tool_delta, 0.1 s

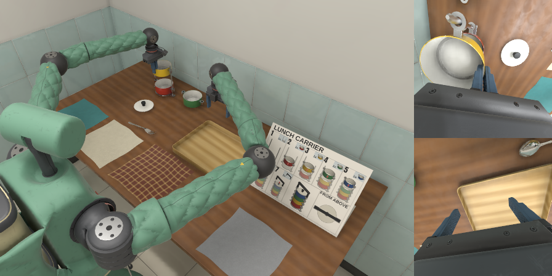R 49 983 1271, 0 100 0, 75 0 -67, 110. L -303 981 1635, 1 100 0, -66 0 -75, 4. Base. Camera 1931, 0 68 74, 100 1 0

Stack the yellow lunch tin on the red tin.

R500500500500500500500 L500500505500500500496 B500500500
